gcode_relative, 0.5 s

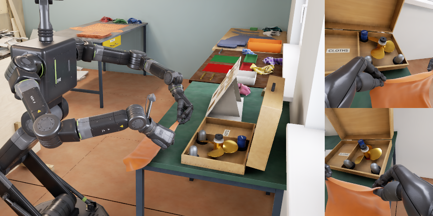R 603 -154 911, -16 71 -69, 97 -2 -24, 0, tips 16 43 125, 24 52 126, 7 49 126, -10 42 56, -22 41 51. L 612 62 911, -19 -70 -69, -97 2 24, 0, tips 14 -43 125, 26 -49 125, 4 -53 126, -10 -43 56, -22 -42 51. Base. Camera 917 -1432 1556, -23 90 -36, 97 26 2

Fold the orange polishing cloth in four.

T1 G91 G1 X27.9 Y-1.1 Z5.8 A0.6 B9.0 C0.3 S0.0
T2 G91 G1 X27.7 Y-0.4 Z4.8 A0.2 B9.1 C0.2 S0.0
